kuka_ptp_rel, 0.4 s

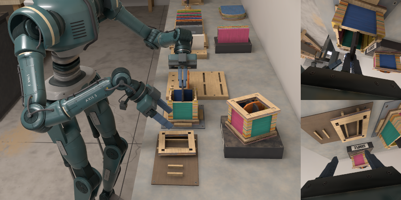R joints 30 38 -29 109 41 -71 14, 553 -197 130, 63 28 -73, -40 92 0, 82. L joints 39 25 -38 98 67 -70 -27, 516 29 134, 26 -69 -67, 94 35 0, 5. Torso joints 486. Base. Camera 945 -1049 758, -41 76 -51, 90 44 -6

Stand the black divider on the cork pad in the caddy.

L: PTP_REL {A1 -2.76, A2 -0.35, A3 -0.93, A4 -2.73, A5 -0.68, A6 3.52, A7 -3.58}
L: GRIP(0.3)
